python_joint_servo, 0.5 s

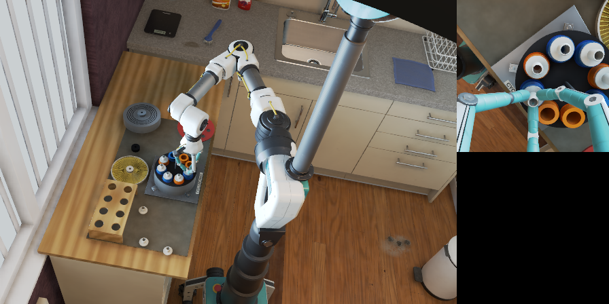R joints 90 82 -100 137 -98 83 -49, 279 -277 126, 0 0 -100, 25 -97 0, 11, tips 0 -11 198, 10 6 198, -10 6 198. Torso joints 481. Base. Camera 388 828 1610, -14 -62 -77, -99 5 14
arm.servo_j([1.566, 1.438, -1.737, 2.393, -1.708, 1.457, -0.862])
arm.gripper.move(0.011)
arm.move_thumb(0.000, -0.011, 0.198)
arm.move_index(0.010, 0.006, 0.198)
arm.move_middle(-0.010, 0.006, 0.198)
torso.move(0.481)
base.move(0.000, 0.000, 0.000)

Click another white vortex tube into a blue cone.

arm.servo_j([1.549, 1.430, -1.747, 2.389, -1.729, 1.440, -0.856])
arm.gripper.move(0.000)
arm.move_thumb(0.000, -0.011, 0.197)
arm.move_index(0.009, 0.005, 0.198)
arm.move_middle(-0.009, 0.005, 0.198)
